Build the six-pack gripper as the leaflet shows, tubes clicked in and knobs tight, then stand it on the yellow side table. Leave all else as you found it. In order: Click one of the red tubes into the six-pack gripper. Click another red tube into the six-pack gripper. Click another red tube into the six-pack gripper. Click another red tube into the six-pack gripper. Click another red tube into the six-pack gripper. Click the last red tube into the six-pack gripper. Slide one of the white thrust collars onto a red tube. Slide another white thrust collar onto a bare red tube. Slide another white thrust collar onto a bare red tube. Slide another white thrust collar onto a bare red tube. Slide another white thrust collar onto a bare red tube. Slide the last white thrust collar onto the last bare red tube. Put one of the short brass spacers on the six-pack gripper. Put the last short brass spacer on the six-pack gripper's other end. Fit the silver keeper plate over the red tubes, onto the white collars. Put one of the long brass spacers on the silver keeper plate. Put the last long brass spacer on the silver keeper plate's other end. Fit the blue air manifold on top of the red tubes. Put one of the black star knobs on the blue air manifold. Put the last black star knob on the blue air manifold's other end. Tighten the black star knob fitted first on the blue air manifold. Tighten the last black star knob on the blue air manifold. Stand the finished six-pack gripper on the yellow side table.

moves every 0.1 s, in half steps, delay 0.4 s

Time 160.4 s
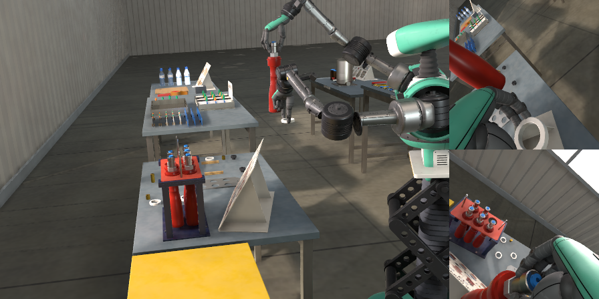C517 R545535716500600500400500497020t516530624i522565625m504565625r488561622l473563609e632541725 L553598683500600500503500400044t516483624i524422625m506424625r490457556l478458551e579581586

Lt502484497i498508499m501510497 B486563474
B486564474
B486564474
Rt502521493i498484494 B486564474
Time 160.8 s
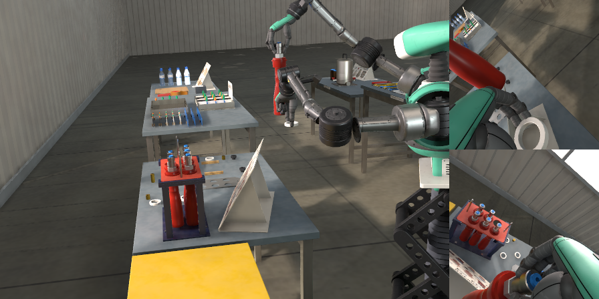C517 R548535698500600500400500504020t516530624i522565625m504565625r488561622l473563609e636541698 L554598664500600500496500400044t516483624i524422625m506424625r490457556l478458551e572581564

B486563474
B485564475
B486564475
B486563474
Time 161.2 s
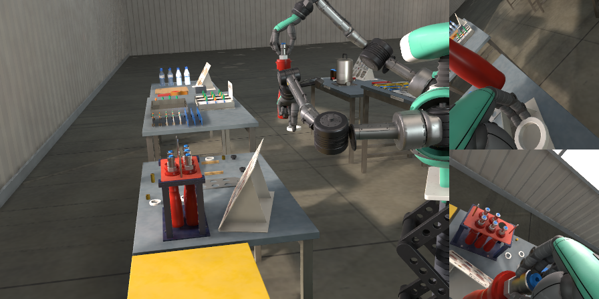C517 R550535683500600500401500511020t516530624i522565625m504565625r488561622l473563609e638541681 L554598649500600500489500401044t517483624i523423625m507424624r490457556l478458551e566581551

Lt499483497m500509498 B486562474
B486561475
B487560476
Rt501522493 B487559476
